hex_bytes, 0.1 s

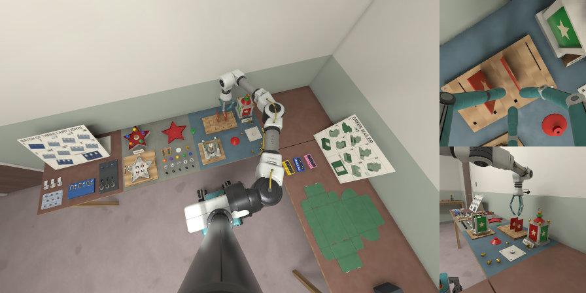R 40 973 684, 0 100 -1, 71 -1 -71, 24, tips 0 -18 200, 16 9 200, -16 9 200. Base. Camera 1146, 0 93 36, 100 0 0

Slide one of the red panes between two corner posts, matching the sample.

80C7F483A7FD7F880EDCE800800800800800800800800800800800800
